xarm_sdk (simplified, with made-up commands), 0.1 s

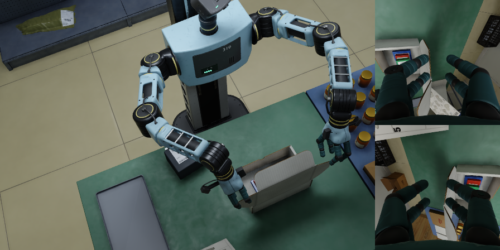R 658 -169 1028, 34 20 -92, -94 9 -33, 29, tips 19 -23 131, 19 23 131, -19 23 131, -19 -22 131. L 656 162 1028, 34 -20 -92, 94 9 32, 28, tips 19 22 131, 19 -22 131, -19 -22 131, -19 22 131. Base. Camera 1106 -377 2368, -50 10 -86, 39 91 -12
right.set_servo_cartesian([657.6, -169.0, 1027.5, -160.1, 12.9, -90.9])
right.set_gripper_position(221)
right.move_thumb(18.6, -22.7, 130.6)
right.move_index(18.6, 22.5, 131.5)
right.move_middle(-18.6, 22.6, 130.5)
right.move_ring(-18.6, -21.9, 130.6)
left.set_servo_cartesian([655.7, 162.0, 1027.7, 160.6, 12.7, 91.3])
left.set_gripper_position(216)
left.move_thumb(18.6, 22.4, 130.8)
left.move_index(18.6, -22.1, 131.0)
left.move_middle(-18.6, -22.0, 131.2)
left.move_ring(-18.6, 22.4, 130.5)
base.move(0.0, 0.0, 0.0)

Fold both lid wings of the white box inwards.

right.set_servo_cartesian([651.4, -163.4, 1005.3, -159.6, 12.7, -93.1])
right.set_gripper_position(152)
right.move_thumb(18.6, -18.8, 131.6)
right.move_index(18.6, 16.6, 131.5)
right.move_middle(-18.6, 18.6, 131.5)
right.move_ring(-18.6, -17.9, 131.6)
left.set_servo_cartesian([650.7, 157.3, 1004.5, 158.9, 12.8, 91.6])
left.set_gripper_position(154)
left.move_thumb(18.6, 18.4, 130.8)
left.move_index(18.6, -17.1, 131.0)
left.move_middle(-18.6, -17.0, 131.2)
left.move_ring(-18.6, 18.4, 130.5)
base.move(0.1, -0.1, 0.0)
